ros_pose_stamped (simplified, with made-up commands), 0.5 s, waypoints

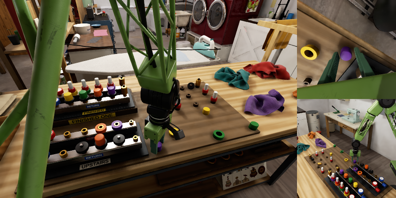R 626 -45 886, 0 0 -100, -98 18 0, 44. Base. Camera 272 -137 1367, 76 27 -59, 33 -94 0
pose: {position: {x: 0.6257, y: -0.0447, z: 0.8857}, orientation: {x: -0.641, y: 0.768, z: 0.002, w: 0.000}}
gripper: {position: 0.0440}
base: {forward: 0.0000, left: 0.0000, turn_left: 0.000}

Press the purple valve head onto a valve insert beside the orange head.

pose: {position: {x: 0.6257, y: -0.0447, z: 0.8777}, orientation: {x: -0.641, y: 0.768, z: 0.003, w: 0.003}}
gripper: {position: 0.0190}
base: {forward: 0.0000, left: 0.0001, turn_left: 0.000}
